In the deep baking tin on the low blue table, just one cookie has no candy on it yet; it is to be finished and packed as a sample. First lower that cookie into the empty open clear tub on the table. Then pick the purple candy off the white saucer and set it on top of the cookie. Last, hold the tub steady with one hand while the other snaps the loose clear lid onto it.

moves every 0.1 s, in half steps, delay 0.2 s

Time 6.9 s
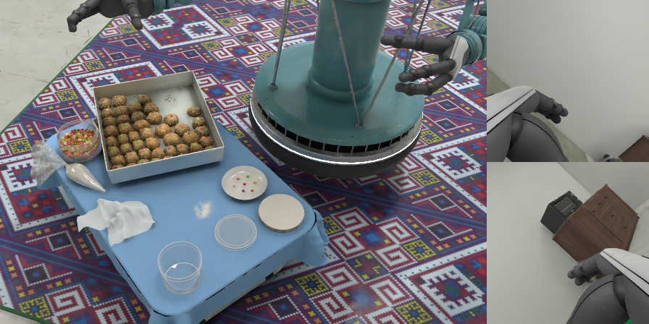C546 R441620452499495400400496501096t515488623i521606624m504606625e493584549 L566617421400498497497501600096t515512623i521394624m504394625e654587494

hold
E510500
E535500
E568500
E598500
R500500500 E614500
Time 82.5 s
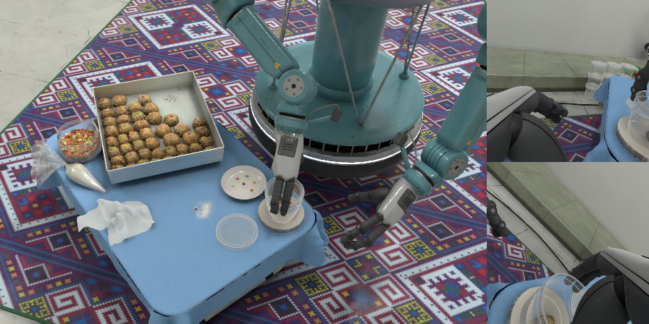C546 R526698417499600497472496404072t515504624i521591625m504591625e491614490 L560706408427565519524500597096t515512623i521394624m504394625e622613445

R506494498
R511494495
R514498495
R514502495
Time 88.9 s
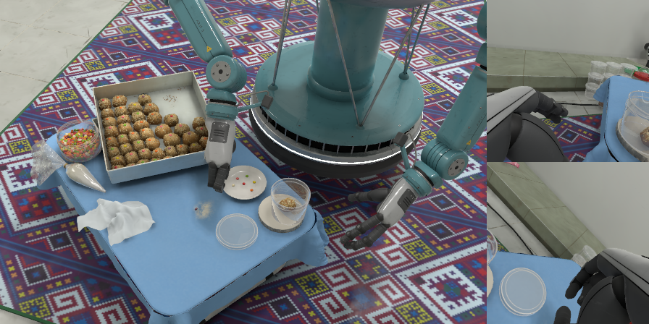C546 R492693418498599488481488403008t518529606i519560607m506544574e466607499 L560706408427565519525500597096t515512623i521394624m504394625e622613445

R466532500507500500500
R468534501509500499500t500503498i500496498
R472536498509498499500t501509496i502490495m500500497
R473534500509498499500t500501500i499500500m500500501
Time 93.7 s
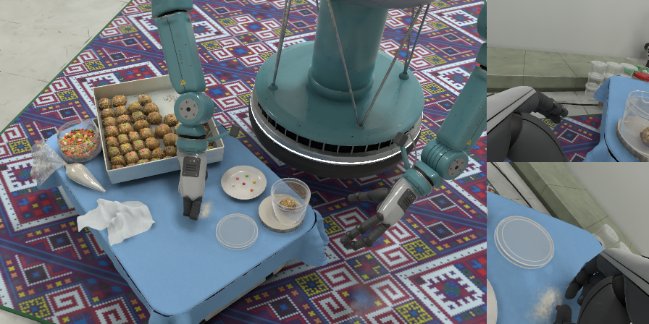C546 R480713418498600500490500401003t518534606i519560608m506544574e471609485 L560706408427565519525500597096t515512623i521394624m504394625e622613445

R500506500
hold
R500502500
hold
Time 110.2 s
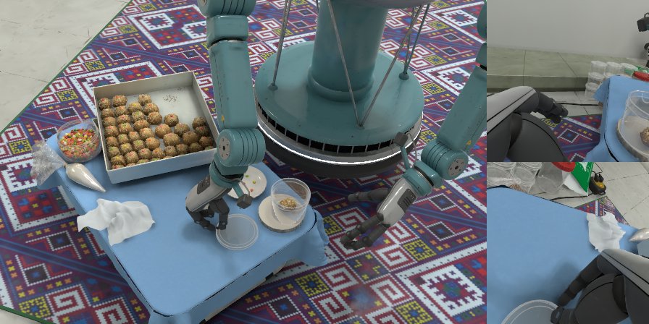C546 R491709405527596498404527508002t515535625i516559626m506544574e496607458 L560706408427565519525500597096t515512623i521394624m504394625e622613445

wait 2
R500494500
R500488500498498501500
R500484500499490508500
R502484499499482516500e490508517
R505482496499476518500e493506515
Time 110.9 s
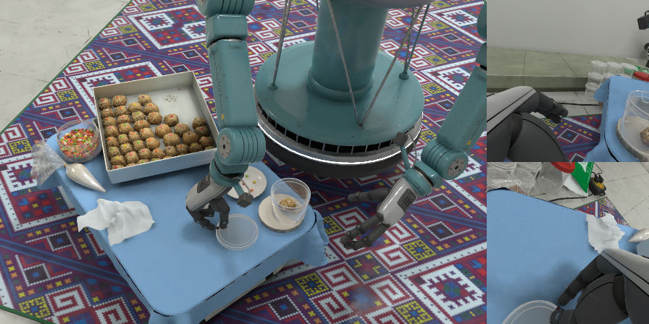C546 R491708405526597498404526506002t515534625i516559626m506544574e495608461 L560706408427565519525500597096t515512623i521394624m504394625e622613445

R504484499500472520500
R503488500500476517500
R502492499499482513500
hold
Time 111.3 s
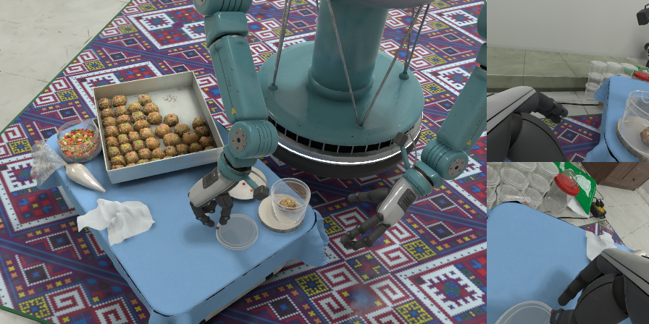C546 R491704405513599501401513489002t515534625i516559626m506544574e494609464 L561706408427565519524500597096t515512623i521394624m504394625e622613445

R500498500
hold
R500500500500500500500
Ri499501500
Rt500495501i499508501
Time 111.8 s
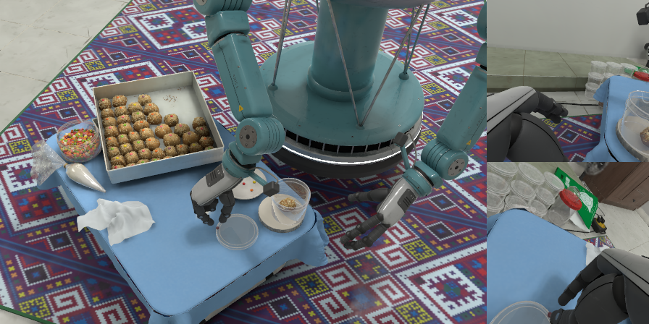C546 R491703405508600501402509483002t515534625i516559626m506544574e494610465 L560706408427565519525500597096t515512623i521394624m504394625e622613445

Rt499481502i498523502
Rt500465501i499537500
Rt500461498i499538497
Rt501469497i501526496
hold
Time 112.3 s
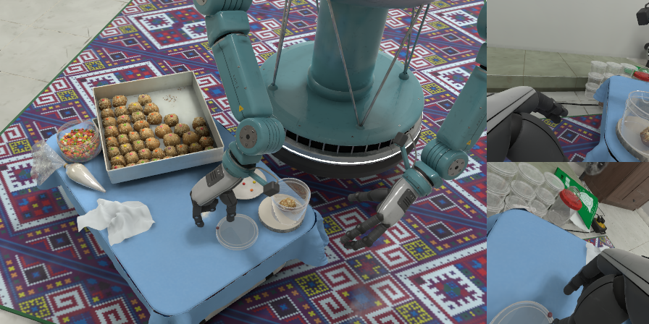C546 R491703405508600501402509483049t515505626i514593627m506544574e494609465 L560706408427565519525500597096t515512623i521394624m504394625e622613445

Rt500493498i501504499
hold
R500500500500498500500t500502501i500497501
R500500500500490500500t500507501i500492501
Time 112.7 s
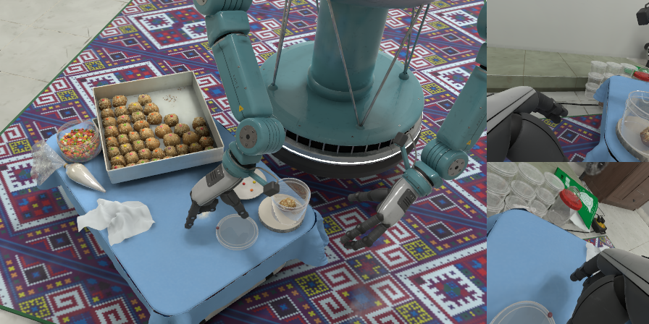C546 R491703405509600501402509483071t515488623i515605624m506544574e494609465 L561706408427565519524500597096t515512623i521394624m504394625e622613445

R501502502500482500500t500513501i500488501
R501502502500474503500t500513501i500488500
R500502500498468504500t500510501i500488492
R500502500498464501500t500505499i500487485
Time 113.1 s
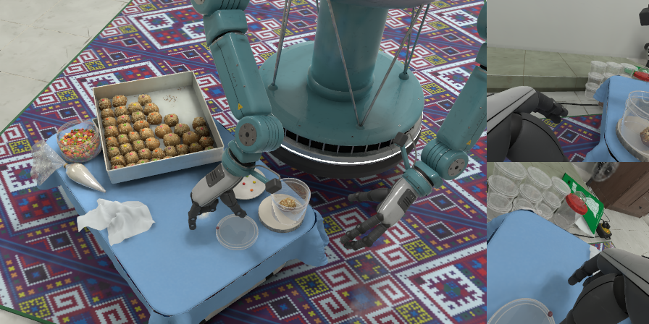C546 R491704405508600502405508471055t515498625i515593625m506544574e492610467 L561706408427565519524500597096t515512623i521394624m504394625e622613445

R498502501498464501500i501489483
R500502500498466501500t500504494i501490489
R502502499498466501500t500509488i501490496
R500504500498464501500t500511483i501490499
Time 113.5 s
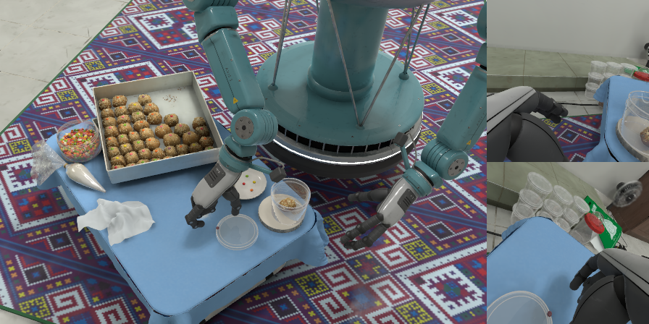C546 R491704405505600503415506448041t515504624i516577608m506544574e487611471 L561706408427565519524500597096t515512623i521394624m504394625e622613445

R500504500500464503500t500510486i501488500e470496510
R500502500500466503500t501509492i501489500
R500502500498466501500t501509497i500495500
R500502500498466501500t502512499i501496500
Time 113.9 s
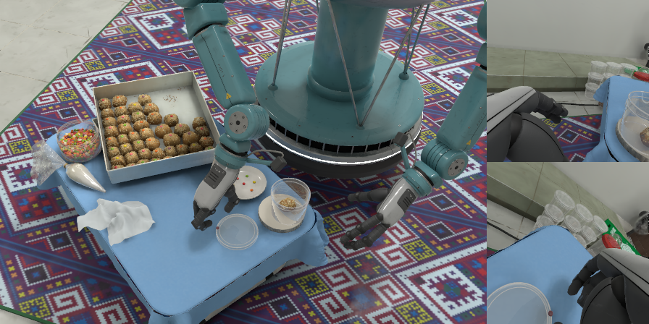C546 R491705405503600503431504427021t516518607i518564608m506544574e481610473 L560706408427565519525500597096t515512623i521394624m504394625e622613445

R500502500498464501500
R500502500498464501500t501509500
R500502500498466501500t500504500i500498499
R500502500498466501500t500504497i501491496m500500498
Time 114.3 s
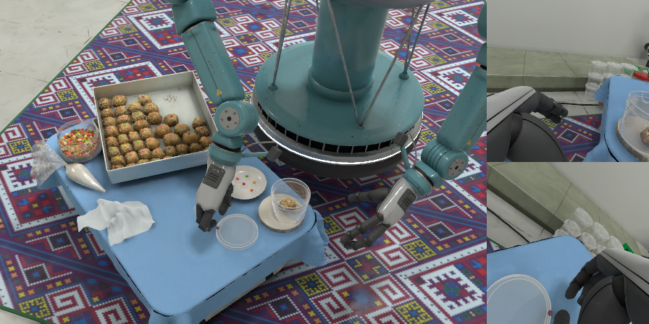C546 R491705405501600503452503412008t518530607i518560608m506544574e476609475 L561706408427565519524500597096t515512623i521394624m504394625e623613445

R500502500498464501500t500500499i500499500m500500501
R501502502498464501500t500501500i500500501m500500501e475488493
R498502501498466504500t501506498i501497498m500500499
R499502498500472503500t500502501i499502501m500500501
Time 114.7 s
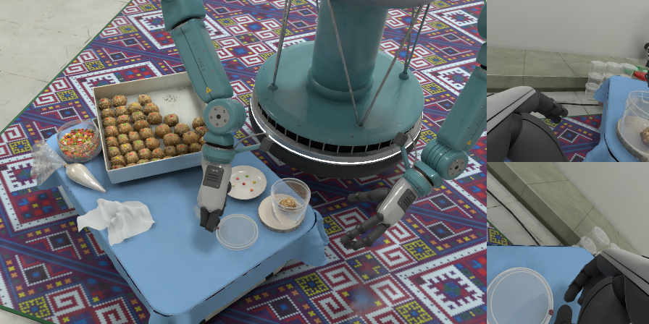C546 R491705405499600501477501403003t518532605i519557607m506544574e471607475 L561706408427565519524500597096t515512623i521394624m504394625e622613445

R500502500500478500500
R500500500500486500500m500500501
hold
Ri500501500
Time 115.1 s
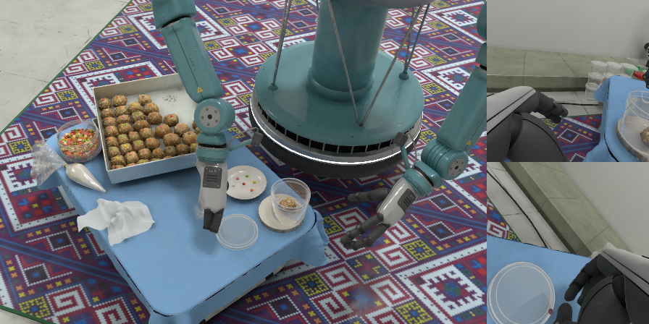C546 R491706405497600501493500400002t518535606i518559608m506544575e468606474 L560706408427565519525500597096t515512623i521394624m504394625e622613445

hold
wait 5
R500510497
R500520497497502500500
R500526497
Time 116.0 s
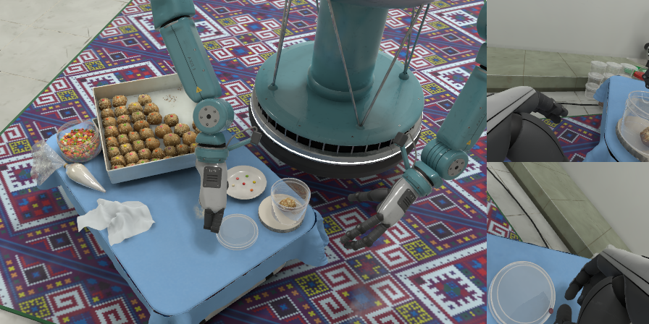C546 R491706405497600501493500400003t518534606i518559608m506544574e469606473 L560706408427565519525500597096t515512623i521394624m504394625e622613445

R500526500
R500520500
R501514502
hold
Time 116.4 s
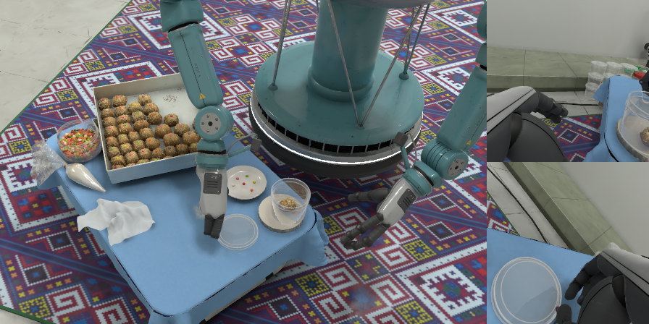C546 R491711404498600500493499400003t518534606i518559608m506544574e475608472 L560706408427565519525500597096t515512623i521394624m504394625e622613445

hold
hold
R498502501
R498504501503500500500
R500504500
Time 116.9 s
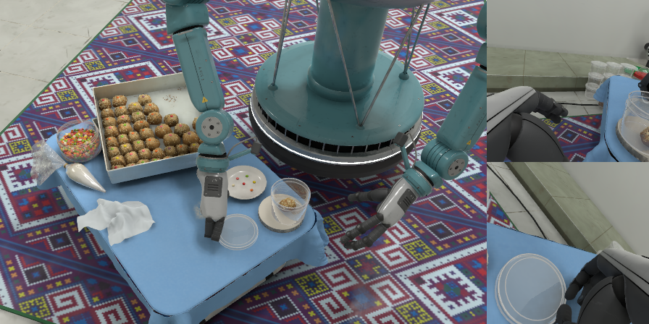C546 R491712405497600499493499400003t518534606i518559608m506544574e477609472 L561706408427565519525500597096t515512623i521394624m504394625e622613445

R499502498
hold
hold
hold
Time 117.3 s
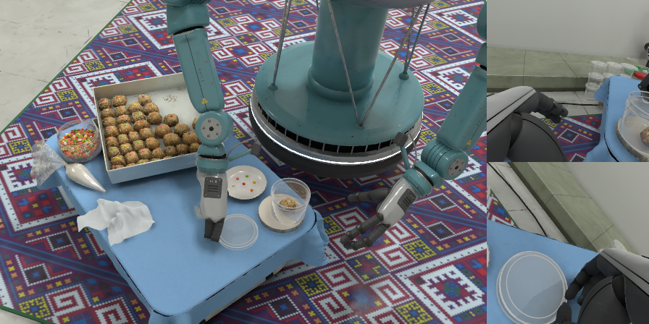C546 R491713405497600501493500400003t518534606i518559608m506544574e477609471 L560706408427565519525500597096t515512623i521394624m504394625e622613445

R502502499t500505500i501495500
R503504500
Ri500495500
Ri500495500
Rt500496500i499500500
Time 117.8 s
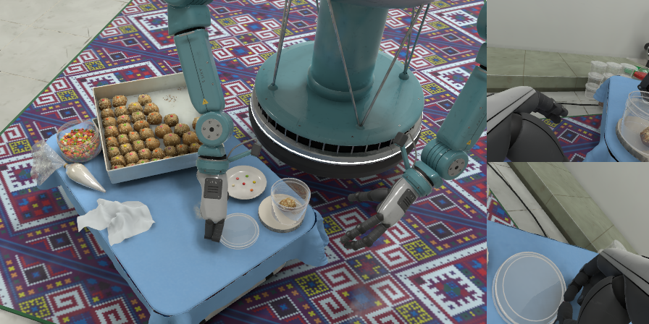C546 R491713404497600500493500400000t518538606i519555608m506544574e478609471 L561706408427565519524500597096t515512623i521394624m504394625e622613445

Rt500498499i500499499m500500499
Rt500499499m500500497
Rt500502499i500498500
Ri500498500m500500497
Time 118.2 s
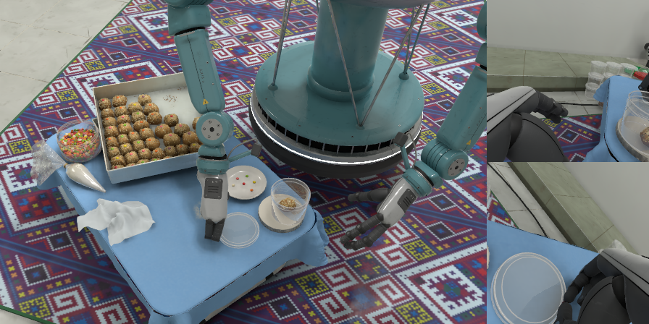C546 R491713405497600501493500400000t518536606i519554607m507544573e478609471 L560706408427565519525500597096t515512623i521394624m504394625e622613445

Rm500500497
hold
R500498500498498501500m500500498
R500496500
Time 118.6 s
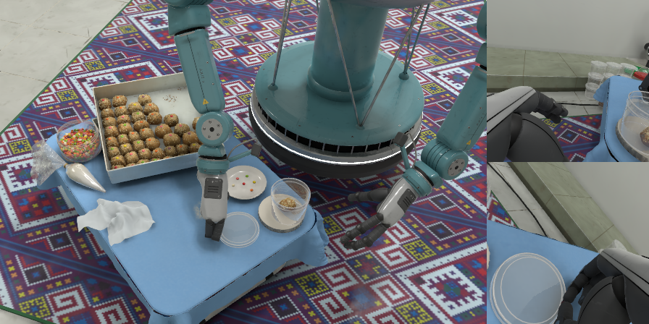C546 R491713405497600501493500400000t518537606i519553607m507544569e478609471 L560706408427565519525500597096t515512623i521394624m504394625e622613445

R499490498
R500484500
R500480500499500498500
R500480500
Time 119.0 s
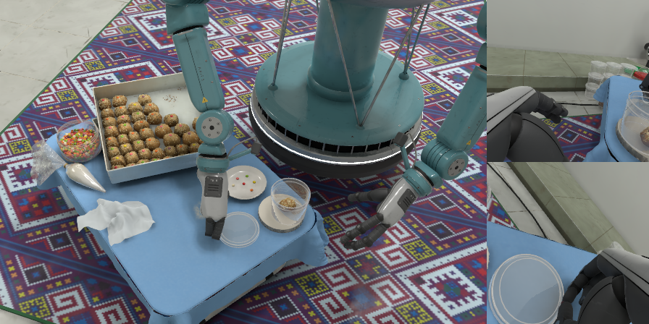C546 R491711405497600500493500400000t518537606i519553607m507544569e475608472 L560706408427565519525500597096t515512623i521394624m504394625e622613445

R500488500
R500494500
hold
hold
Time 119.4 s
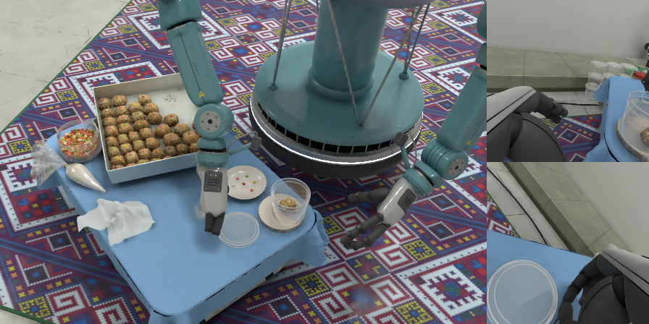C546 R491709405497600499493499400000t518537606i519553607m507544569e472607474 L561706408427565519525500597096t515512623i521394624m504394625e622613445

R503498508
R506496515e487498509
R512492526
R517490537500498500500
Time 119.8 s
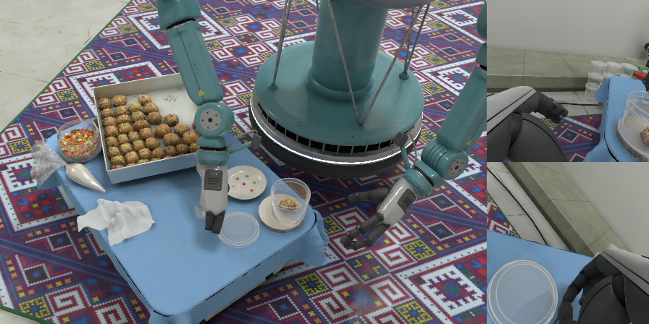C546 R492708406498600499493499400000t518537606i519553607m507544569e471607475 L560706408427565519525500597096t515512623i521394624m504394625e622613445

R522492551500492500500
R526496556501488502500
R528502559501486502500
R526504560500484500500
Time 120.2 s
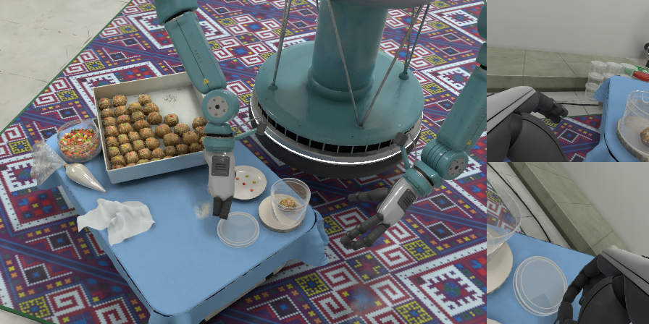C546 R496706416497600499498499400000t518537606i519553607m507544569e467607482 L561706408427565519524500597096t515512623i521394624m504394625e622613445

R526504560502484499500e490496530
R525504558502484499500e490496527
R526504553500486500500e494498526
R521504546500488500500
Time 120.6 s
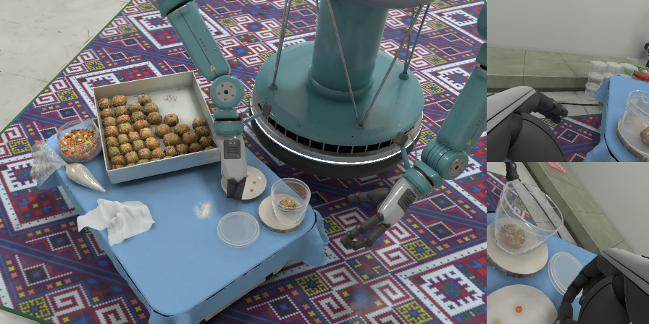C546 R502707428497600500510500400000t518537606i519553607m507544569e465607489 L561706408427565519524500597096t515512623i521394624m504394625e622613445

R514504532500490500500
R510502520502494499500
R505502511
hold
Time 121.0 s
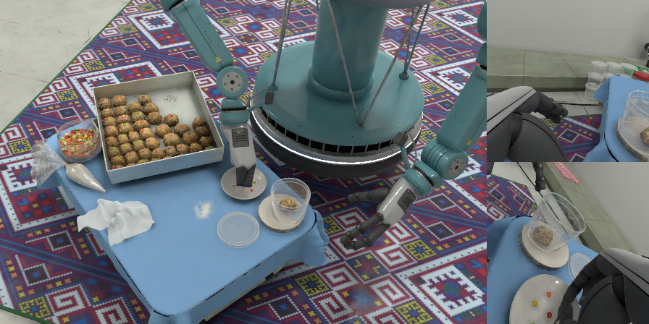C546 R505708436497600500517500401000t518537606i519553607m507544569e465607493 L560706408427565519525500597096t515512623i521394624m504394625e622613445

hold
hold
R497506500500498500500
R493512500
R492514499498500501500
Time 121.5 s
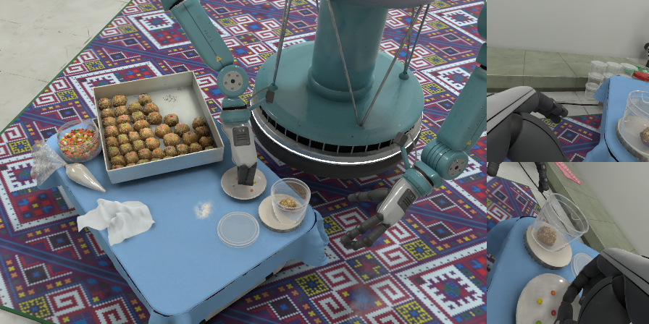C546 R505708436498600500517500401000t518537606i519553607m507544569e465607493 L561706408427565519525500597096t515512623i521394624m504394625e622613445

R496516501
R497514500
R499510498
hold
